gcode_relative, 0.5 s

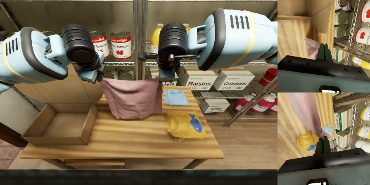R 493 -104 1159, 50 -9 -86, 87 0 50, 2. L 494 176 1156, 50 10 -86, 85 -26 46, 2. Base. Head 0 44. Camera 105 0 1439, 72 0 -69, 0 -100 0

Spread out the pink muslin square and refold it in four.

T1 G91 G1 X-8.0 Y0.3 Z-29.4 A-1.3 B-1.3 C-0.8 S5.1
T2 G91 G1 X-8.0 Y-0.8 Z-29.2 A1.7 B-1.4 C0.8 S5.3
